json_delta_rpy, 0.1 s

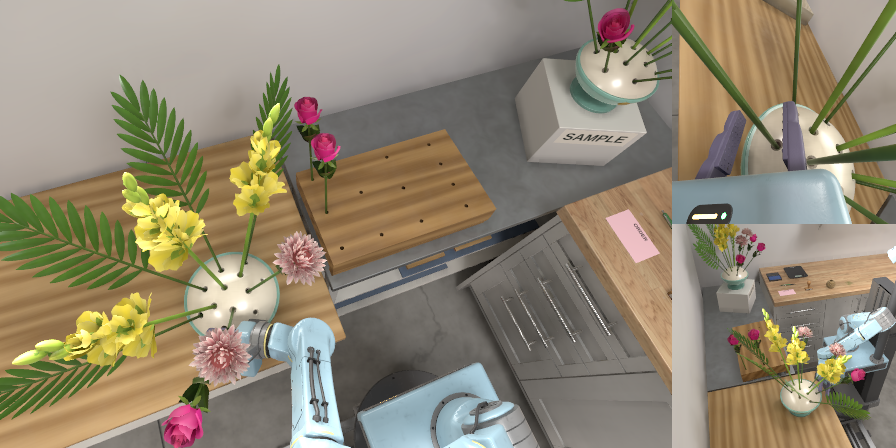R 434 446 967, 46 86 -23, 69 -17 71, 41. Base. Camera 269 315 1793, 34 -20 -92, -36 -93 7

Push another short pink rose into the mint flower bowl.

{"arm": {"position": {"x": -2.0, "y": -11.0, "z": 1.2}, "rotation": {"roll": 0.2, "pitch": 1.0, "yaw": 0.0}}}
